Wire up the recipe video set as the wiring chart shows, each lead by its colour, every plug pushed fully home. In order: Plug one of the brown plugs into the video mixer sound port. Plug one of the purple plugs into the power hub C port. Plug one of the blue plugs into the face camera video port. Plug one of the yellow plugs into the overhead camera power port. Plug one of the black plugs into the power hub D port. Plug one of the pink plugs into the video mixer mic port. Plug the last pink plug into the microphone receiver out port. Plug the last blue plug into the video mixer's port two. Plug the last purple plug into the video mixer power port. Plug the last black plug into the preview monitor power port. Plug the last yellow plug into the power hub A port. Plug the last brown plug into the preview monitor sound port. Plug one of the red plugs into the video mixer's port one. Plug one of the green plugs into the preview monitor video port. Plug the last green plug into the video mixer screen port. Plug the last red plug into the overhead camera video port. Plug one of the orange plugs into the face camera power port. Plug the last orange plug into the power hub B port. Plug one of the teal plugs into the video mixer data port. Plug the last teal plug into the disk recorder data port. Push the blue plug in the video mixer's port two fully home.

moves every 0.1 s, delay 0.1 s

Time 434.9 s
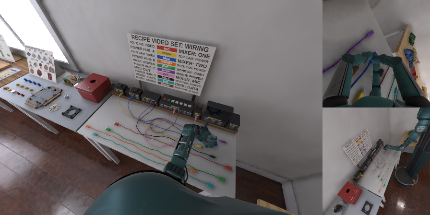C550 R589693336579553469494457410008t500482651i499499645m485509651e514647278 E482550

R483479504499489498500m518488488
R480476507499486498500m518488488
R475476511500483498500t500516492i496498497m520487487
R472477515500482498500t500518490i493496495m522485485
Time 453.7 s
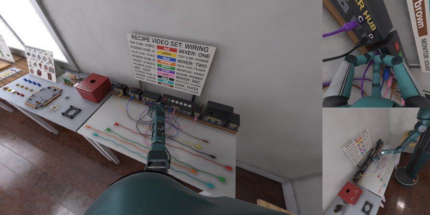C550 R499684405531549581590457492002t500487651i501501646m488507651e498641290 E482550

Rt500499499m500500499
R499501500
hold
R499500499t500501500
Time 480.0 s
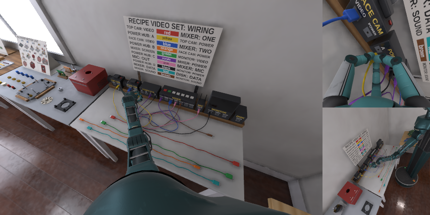C550 R460661415533545583589456488001t500487652i500500647m489507652e478629303 E482550

R502501506
R502501505
R502500505
R502499505
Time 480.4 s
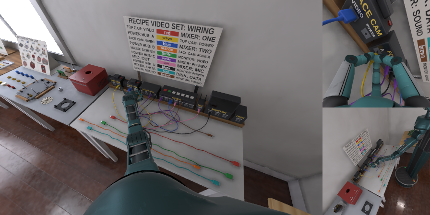C550 R461662417535545582589456487001t500487652i500500647m489507652e478626305 E482550

R503500505
R504501505t500519489i489494491m524486483
R505501506t500521488i487492490m526484481
R505501507t500523486i485491487m528483478
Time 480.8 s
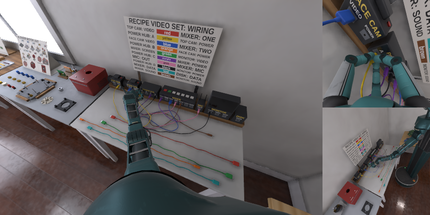C550 R461662419535545582589456487001t500487652i500500646m489506652e478625307 E482550

R506502509m528483478
R507502509m528483478
R507502510i486491488m528483478
R507502512
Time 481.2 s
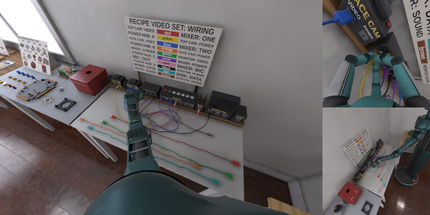C550 R462662421534545582589456487000t500487652i500500646m489506652e478623309 E482550

R507502510
hold
hold
R503501503
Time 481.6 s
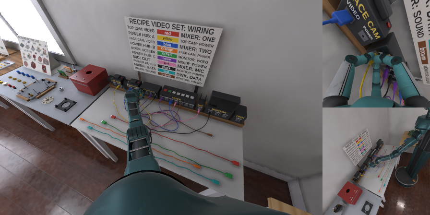C550 R462662422534546582589456488000t500487652i500500645m489506652e479622310 E482550

R500501499t500517491i489493492m522487485
R499501498t500506497i496498497m508495496
Rt500499500i500500499m499500500
Rt500499500i501501500
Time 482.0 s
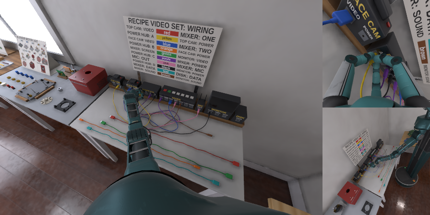C550 R461662419535545582589456487002t500486652i500500646m488507653e478624307 E482550

R500500500t500499500i502501500m499501500
R499501500t500499499i503501500m498501499
Rt500499499
Rt500499499
